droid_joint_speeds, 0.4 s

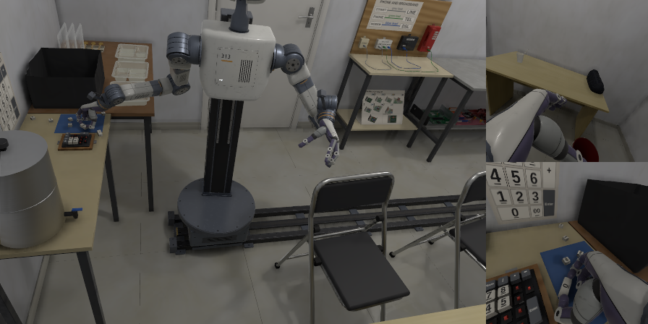R joints -42 0 63 119 4 -64 92, 56 -646 24, 37 -29 -88, -61 -79 0, 18, tips 17 23 107, 17 69 108, 6 44 64, -10 41 57, -22 41 52. L joints -3 37 13 139 36 -67 77, 494 263 275, 52 -65 -56, -81 -58 -8, 96, tips 15 12 123, 21 -106 124, 4 -106 125, -13 -107 122, -28 -104 102. Torso joints 682. Base. Camera 1414 -153 955, -77 15 -62, 8 99 13

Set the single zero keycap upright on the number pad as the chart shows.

[0.95, 0.22, -0.38, 0.06, -1.22, -1.44, 0.68, 0.97, 0.000, 0.000, 0.000, 0.000, 0.000, 0.000, 0.000, 0.001, -0.003, -0.002, 0.002, -0.002, 0.000, 0.000, 0.000, 0.00, 0.00, 0.00, 0.01, 0.00, -0.01, 0.00, 0.00, 0.000, 0.000, 0.000, 0.000, 0.000, 0.000, 0.000, 0.000, 0.000, 0.000, 0.000, 0.000, 0.000, 0.000, 0.000, -0.002, 0.000, 0.000, 0.000]
